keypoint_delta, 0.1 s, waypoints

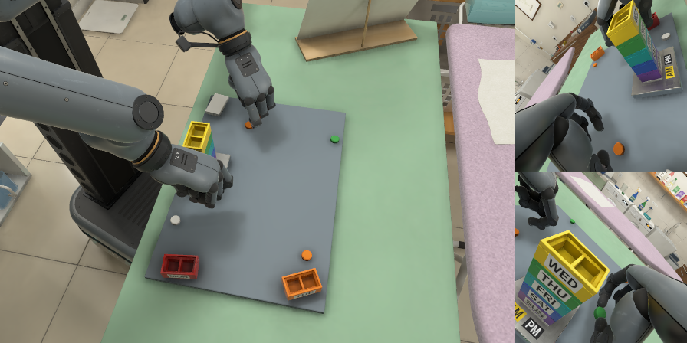R -109 608 355, -2 100 -5, 100 1 -9, 5, tips 17 30 107, 25 59 109, 6 44 68, -13 41 61. L -27 623 560, 9 100 5, -49 0 87, 15, tips 17 -24 107, 26 -68 109, 6 -44 75, -13 -41 67. Base. Camera 674, -2 83 55, 100 2 0

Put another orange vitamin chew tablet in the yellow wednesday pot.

R501449500501500508492500504t501502499i500498499m500500500r500500500 L500499500502500497498500504t500500501i500500500m500500500r500500500 B500500500
